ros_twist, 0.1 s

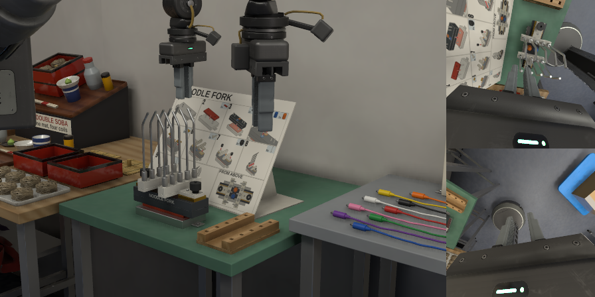R 441 -402 350, -1 0 -100, -17 -99 0, 28. L 496 208 295, 0 0 -100, -88 -47 0, 13. Base. Camera 65 -1295 549, 32 92 -24, 94 -33 0

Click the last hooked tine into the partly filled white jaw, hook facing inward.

right_twist: {linear: {x: 0.000, y: 0.000, z: 0.000}, angular: {x: 0.00, y: 0.00, z: 0.00}}
right_gripper: {position: 0.028}
left_twist: {linear: {x: -0.061, y: 0.219, z: 0.081}, angular: {x: 0.00, y: 0.00, z: 0.00}}
left_gripper: {position: 0.013}
cmd_vel: {linear: {x: 0.000, y: 0.000}, angular: {z: 0.00}}
